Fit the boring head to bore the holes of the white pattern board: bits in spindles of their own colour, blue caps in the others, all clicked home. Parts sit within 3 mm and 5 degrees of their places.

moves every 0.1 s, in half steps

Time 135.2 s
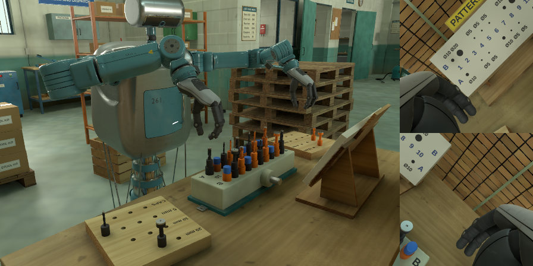C516 R497553441500600500572500431028t515525624i524568626m507568625e409518450 L589555541500600500428500570028t515475624i524432625m506432625e561518630

R444516463
R462516473
R475512483
R488506492
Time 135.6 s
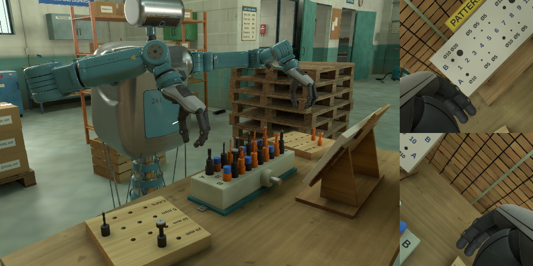C516 R489555436500600500572500431028t515525624i524568626m507568625e400520450 L589555541500600500428500570028t515475624i524432625m506432625e561518630

hold
R500500500
hold
hold
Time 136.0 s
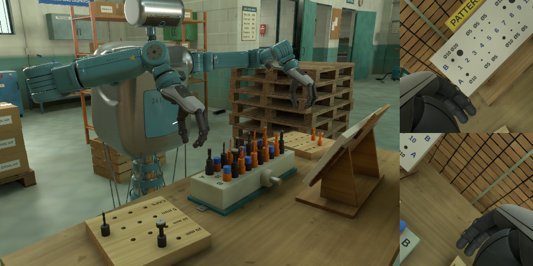C516 R489555436500600500572500431028t515525624i524568626m507568625e399520450 L589555541500600500428500570028t515475624i524432625m506432625e561518630

hold
hold
hold
hold
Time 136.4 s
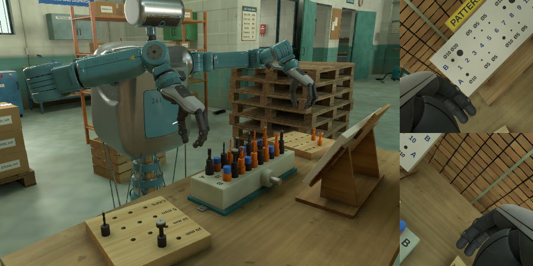C516 R489555436500600500572500431028t515525624i524568626m507568625e399520450 L589555541500600500428500570028t515475624i524432625m506432625e561518630

done
